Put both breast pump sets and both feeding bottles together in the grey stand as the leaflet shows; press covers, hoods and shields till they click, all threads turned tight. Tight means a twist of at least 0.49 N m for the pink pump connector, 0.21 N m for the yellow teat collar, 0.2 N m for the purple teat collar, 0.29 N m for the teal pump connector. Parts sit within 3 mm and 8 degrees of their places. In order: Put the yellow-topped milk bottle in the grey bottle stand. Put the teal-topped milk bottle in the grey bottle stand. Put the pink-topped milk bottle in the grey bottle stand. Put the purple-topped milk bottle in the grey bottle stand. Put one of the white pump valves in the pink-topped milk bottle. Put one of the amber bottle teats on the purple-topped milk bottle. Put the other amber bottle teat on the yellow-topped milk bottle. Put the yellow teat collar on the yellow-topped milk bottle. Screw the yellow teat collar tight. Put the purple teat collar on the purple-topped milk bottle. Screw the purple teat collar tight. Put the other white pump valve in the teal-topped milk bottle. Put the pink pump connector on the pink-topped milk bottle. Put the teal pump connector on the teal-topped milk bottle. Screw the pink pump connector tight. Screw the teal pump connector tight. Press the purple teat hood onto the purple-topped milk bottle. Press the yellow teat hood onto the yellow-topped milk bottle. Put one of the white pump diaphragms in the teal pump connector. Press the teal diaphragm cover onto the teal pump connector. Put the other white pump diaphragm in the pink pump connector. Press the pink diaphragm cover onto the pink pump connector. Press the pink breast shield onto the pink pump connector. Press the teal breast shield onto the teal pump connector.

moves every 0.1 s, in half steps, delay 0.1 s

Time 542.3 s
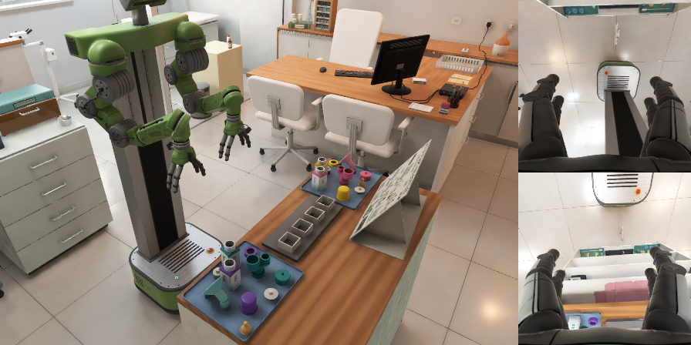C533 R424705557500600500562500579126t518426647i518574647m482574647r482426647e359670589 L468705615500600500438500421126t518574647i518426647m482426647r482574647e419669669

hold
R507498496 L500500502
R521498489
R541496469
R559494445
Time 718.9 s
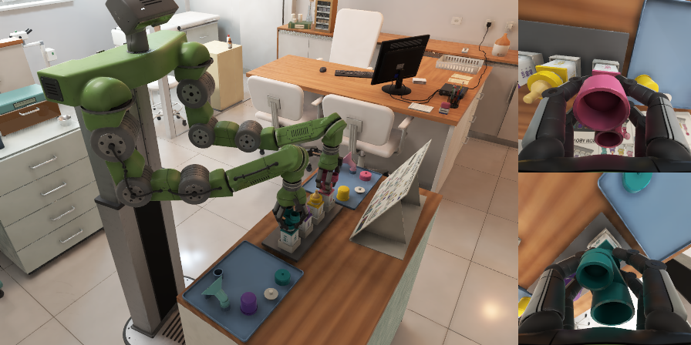C533 R522706494500600500401500486019t520484645i518519646m482521646r482480645e446661485 L561706549500600499560500580024t520520645i518480645m482483646r482518645e485659562

R496500499498618500500 L495498503502608500500
R496498499498618500500 L496498501502608500500
R496498499500618498500i501457472m501455472r501543473 L496498501502606500500
R496498499500618498500i501457472m501455472r501543473e506510500 L496498501502604500500e504490499
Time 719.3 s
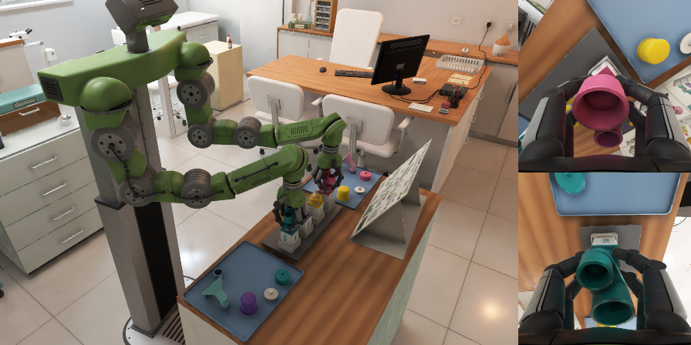C533 R522706494500600499426500567019t520484645i518519646m482521646r482480645e448665486 L561706549500600499599500514024t520520645i518480645m482483646r482518645e484655562

R496498499500618500500i501457472m501455472r501543473e504500499 L497498503502596500500
R496498499500618500500i501457472m501455472r501543473e504496499 L498498501502572500500e506492500
R496498501500618500500t498528485i501457473m501455473r501543474e506500500 L498498501502546500500t498470485i501544473m501543472r501457473
R496500501500612500500i501457473m501455473r501543474e506502501 L496498501502522500500i501544473m501543472r501457473
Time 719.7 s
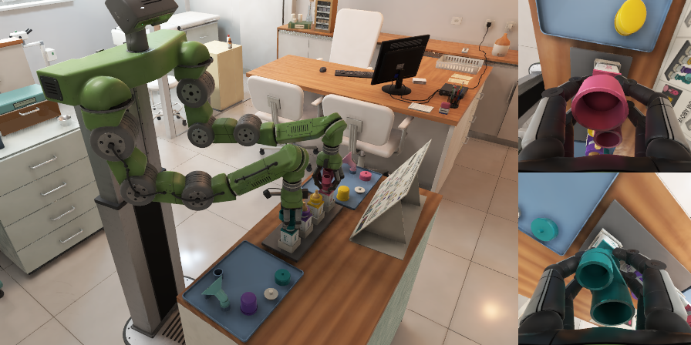C533 R522706494500600500504500600019t520484645i518519645m482521646r482480645e448666485 L561706549500600499586500449024t520519645i518480645m482483646r482518645e485653562

R498500500500598500500i501457472m501455472r501543473e506500500 Li501544473m501543472r501457473
R496498499500572500500i501457472m501455472r501543473 Lt498470484i501544473m501543472r501457473
R496498499500544500500i502457473m502455472r502543473 Li502544473m502543472r502457473
R496498499500520500500i502457473m502455472r502543473 Li502544473m502543472r502457473
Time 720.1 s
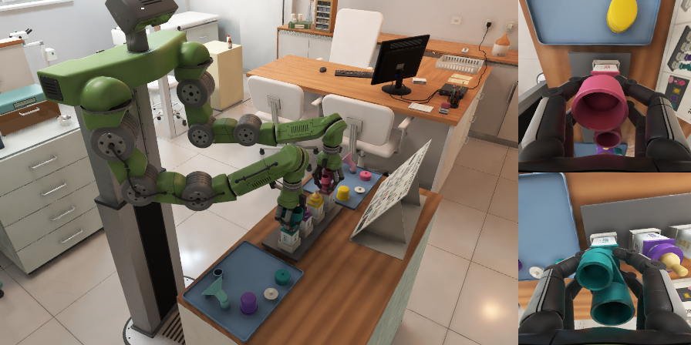C533 R522707494500600500567500574019t520484645i518519645m482521646r482480645e448667486 L561706549499600499580500440024t520520645i518480646m482483646r482519645e485653562

Ri502458473m502455472r502543473 Li502544473m502543472r502457473
Ri502458473m502455472r502543473 Li502544473m502543472r502457473
Ri502458473m502455472r502543473 Li502544473m502543472r502457473
R496498499500504500500i502458473m502455472r502543473 Lt499480491i501531485m501531484r501469485
R496498499500508500500i502458473m502455472r502543473 Lt500495499i500508498m500508498r500492498
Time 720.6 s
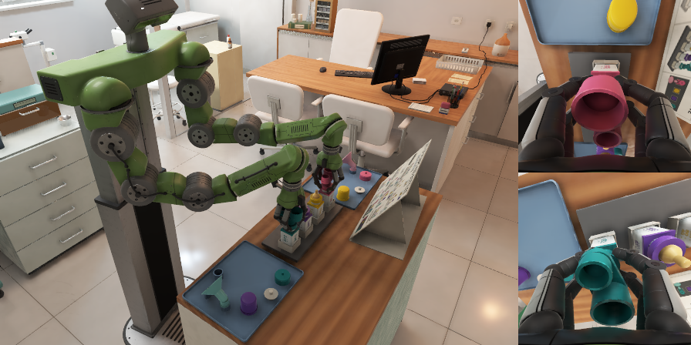C533 R522707494500600500573500568019t520484645i518519645m482521646r482480645e448667486 L560706549499600499580500441024t520520645i518480646m482483646r482518645e485653562

R496498499500514500500i502458473m502455472r502543473 Lt500501500i500499500m500499500r500501500
R498498500500522500500i502458473m502455472r502543473 L498498501t500501500i500499500m500499500r500501500
R498498500500528500500i502458473m502455472r502543473 Lt500501500i500499500m500499500r500501500
R498498500500524500500t498528485i502458473m502455472r502543473 Lt500501500i500499500m500498500r500501500
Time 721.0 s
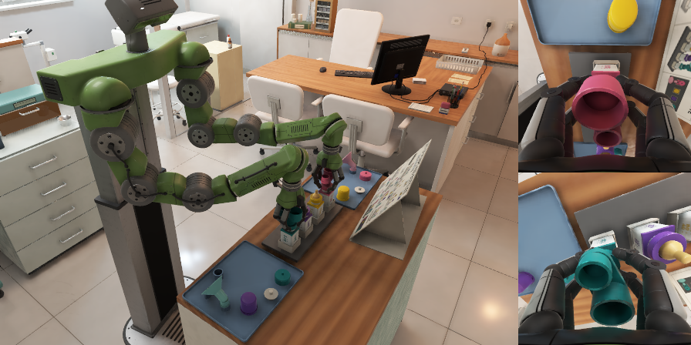C533 R522707494500600500579500561018t520484645i518519645m482521646r482480645e449668485 L560706550499600500581500441029t520522646i518478646m482481646r482521646e485653562

R498498500500516500500i502458473m502455472r502543473 Lt499507500i500493500m500490500r500508500
R498498500500510500500i502458473m502455472r502543473 Lt499515500i500485500m500481500r500516500
Ri502458473m502455472r502543473 L498498500500494500500t498522500i500482500m500478500r500522500
Ri502458473m502455472r502543473 L498492500500480500500t499515500i500488500m500486500r500516500
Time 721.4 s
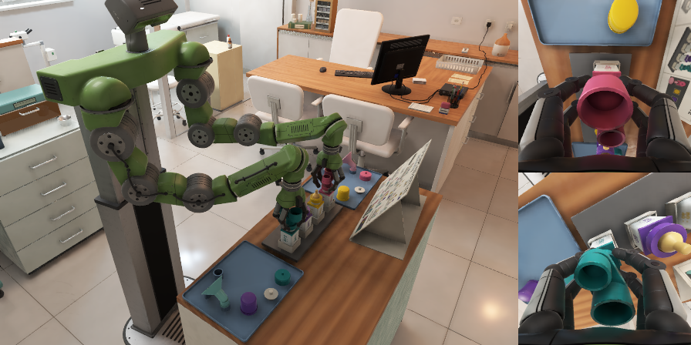C533 R522707494500600500585500552018t519484645i518518645m482521646r482480645e449668486 L560706550499600500581501441042t519529646i518472646m482473647r482528646e485653562

Ri502458473m502455472r502543473 L496488499500458500500t500504501m500494500r500507500
Ri502458473m502455472r502543473 L497490497500426498500r500499500
Ri502458473m502455472r502543473 L499494498500404500500r500498500
Ri502458473m502455472r502543473 L498496500500394500500
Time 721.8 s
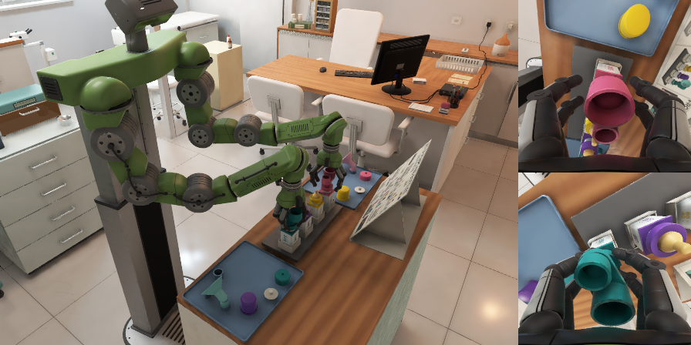C533 R522707494500600500585500552018t519484645i518518645m482521646r482480645e449668486 L560705550500600500595500469066t519542647i518460646m482459647r482542646e485654562

Ri502458473m502455472r502543473 L498498500500390500500
Ri503458473m503455472r503544473 L497498497500388500500
Ri503458473m503455472r503544473 L499498498500390500500
Ri503458473m503455472r503544473 L498498500500390500500e506512500
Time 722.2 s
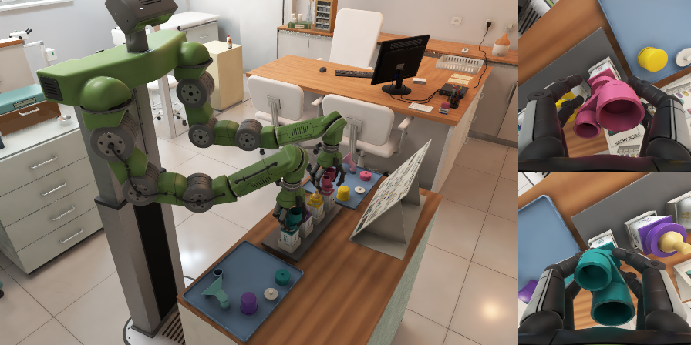C533 R522707494500600500585500552018t519484645i518518645m482521646r482480645e449668486 L561705550500600500588500547065t519541647i518460646m482459647r482541646e486658562

Ri503458473m503455472r503544473 L498498500500390500500
Ri503458473m503455472r503544473 L498498500500390500500
Rt498527485i503458473m503455472r503544473 L496498499500388500500
Ri503458473m503455472r503544473 L496498499500388500500
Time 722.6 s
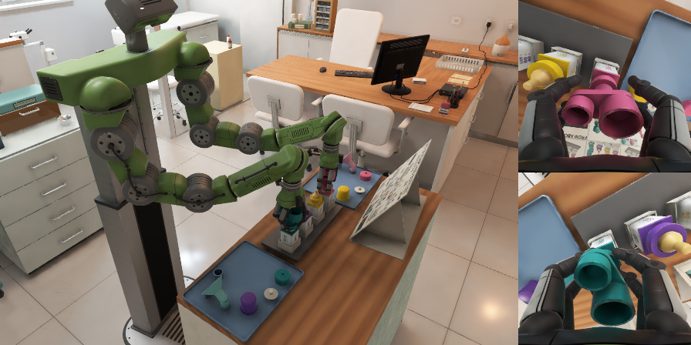C533 R522707494500600500585500552018t519484645i518518645m482521646r482480645e449668486 L561705550500600500526500597065t519541647i518460646m482459647r482541646e487662562

Ri503458473m503455472r503544473 L496500499500390500500
Ri503458473m503455472r503544473 L498504500500392500500e504510499
Ri503458473m503455472r503544473 L498508500500402500500
Ri503458473m503455472r503544472e502502499 L498506500500426500500e502502499
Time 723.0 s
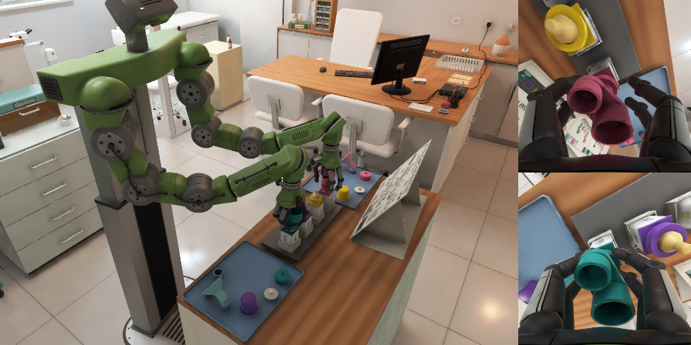C533 R522707494500600500586500552018t519484645i518518645m482521646r482480645e449668486 L561705550500600500447500585065t519541647i518460646m482459647r482541646e487666561

Ri503458473m503455472r503544472 L496502499500452500500
Ri503458473m503455472r503544473 L496498499500478500500
Ri503458473m503455472r503544473
Ri503458473m503455472r503544473
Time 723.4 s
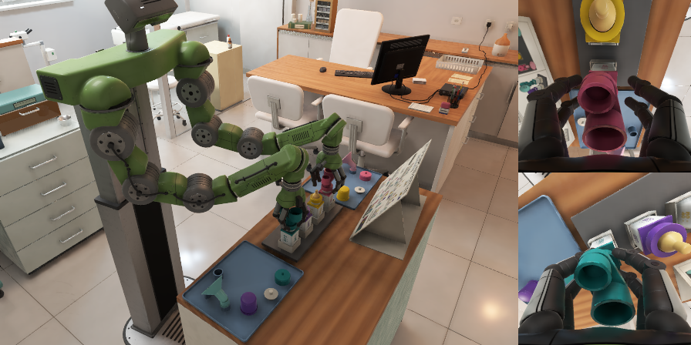C533 R522707494500600500586500552018t519484645i518518645m482521646r482480645e449669486 L561706550500600500419500558065t519541647i518460646m482459647r482541646e487666561

Ri503458473m503455472r503544473
Ri503458473m503455472r503544473 Lt500496500i500504500m500504500r500496500
Ri503458473m503455472r503544473 Lt500495500i500505500m500505500r500495500
Ri503458473m503455472r503544473 Lt500495500m500505500r500495500
Ri503458473m503455472r503544473 Lt500495500i500505500m500505500r500495500
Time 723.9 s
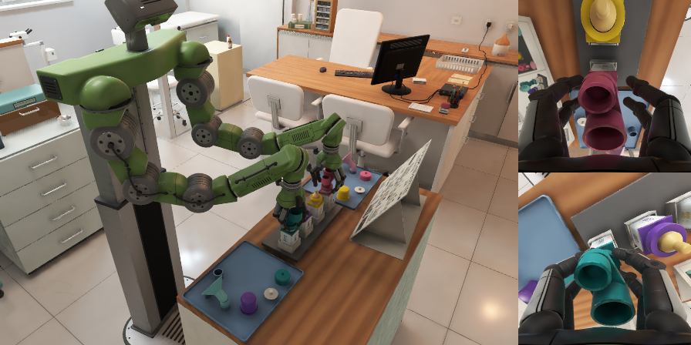C533 R522707494500600500586500552018t519484645i518518645m482521646r482480645e449669486 L561706550500600500419500559058t519537647i518463646m482462647r482538646e487666561

Ri503458473m503455472r503544473 Lt500495500i500505500m500505500r500495500
Rt498527486i503458473m503455472r503544473 Lt500495500i500505500m500505500r500495500
Ri503458473m503455472r503544473 Lt500494500i500505500m500505500r500495500
Ri503458473m503455472r503544473 Lt500494500i500505500m500505500r500495500
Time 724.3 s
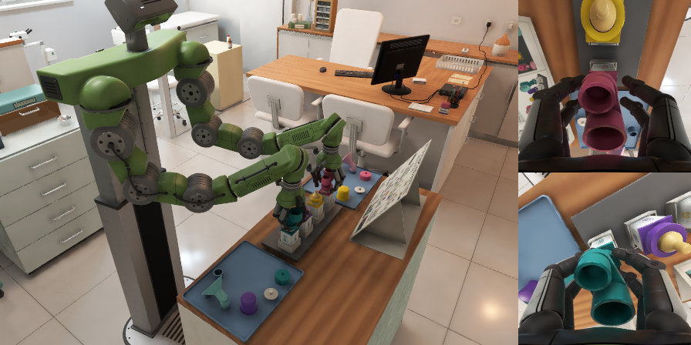C533 R522707494500600500586500552018t519484645i518518645m482521646r482480645e449669486 L561706550500600500419500559047t519531647i518468647m482468647r482532646e487666561

Ri503458473m503455472r503544473 Lt500494500i500505500m500505500r500495500
Ri503458473m503455472r503544473 Lt500494500i500505500m500505500r500495500
Ri503458473m503455472r503544473 Lt500494500i500505500m500505500r500495500
Ri503458473m503455472r503544473 Lt500494500i500505500m500505500r500495500
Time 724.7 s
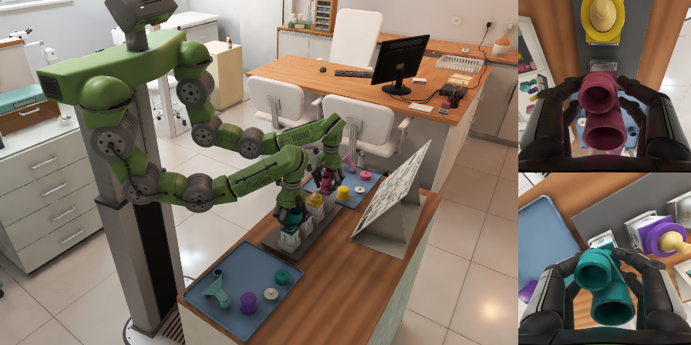C533 R522707494500600500586500552018t519484645i518518645m482521646r482480645e449669486 L561706550500600500419500559035t519524647i518473647m482473647r482527646e487666561

Ri503458473m503455471r503544472 Lt500494500i500499500m500505500r500495500
Ri503458473m503455471r503544472 Lt500499500i500499500m500505500r500495500
Ri503458473m503455472r503544473 Lm500501500r500495500
Ri503458473m503455472r503544473 Lr500495500
